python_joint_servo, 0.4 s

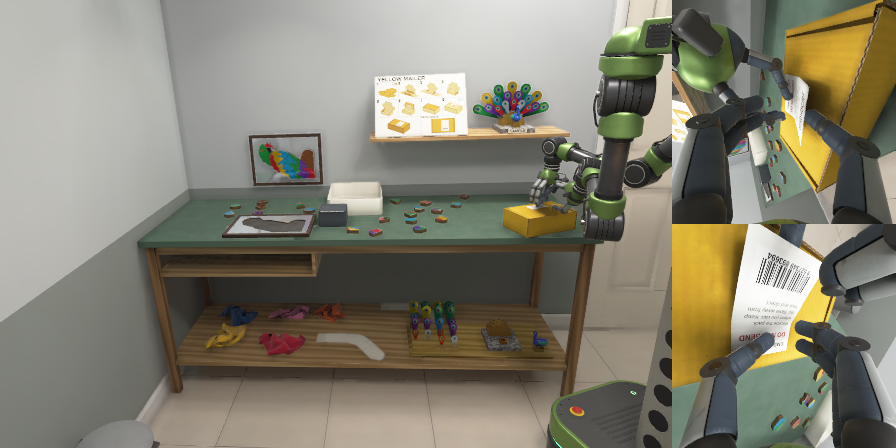R joints -14 31 74 -3 -102 -96, 612 -5 106, -18 58 -79, -28 74 61, 22, tips 0 -19 145, 12 20 147, -12 20 147. L joints -39 -1 113 -15 -91 32, 536 -20 135, 90 -6 -43, -42 4 -90, 45, tips 0 32 145, 12 -31 147, -12 -31 147. Torso joints 636. Base. Camera -898 1359 703, 90 -29 -33, -32 -95 -4
right.servo_j([-0.248, 0.542, 1.285, -0.044, -1.787, -1.671])
right.gripper.move(0.022)
right.move_thumb(0.000, -0.019, 0.145)
right.move_index(0.012, 0.020, 0.147)
right.move_middle(-0.012, 0.020, 0.147)
left.servo_j([-0.685, -0.015, 1.967, -0.254, -1.593, 0.561])
left.gripper.move(0.045)
left.move_thumb(0.000, 0.032, 0.145)
left.move_index(0.012, -0.031, 0.147)
left.move_middle(-0.012, -0.031, 0.147)
torso.move(0.636)
base.move(0.000, 0.000, 0.000)

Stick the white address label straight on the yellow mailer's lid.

right.servo_j([-0.249, 0.540, 1.259, -0.044, -1.760, -1.668])
right.gripper.move(0.026)
right.move_thumb(0.000, -0.023, 0.146)
left.servo_j([-0.684, -0.014, 1.965, -0.253, -1.593, 0.560])
left.gripper.move(0.047)
left.move_thumb(0.000, 0.033, 0.145)
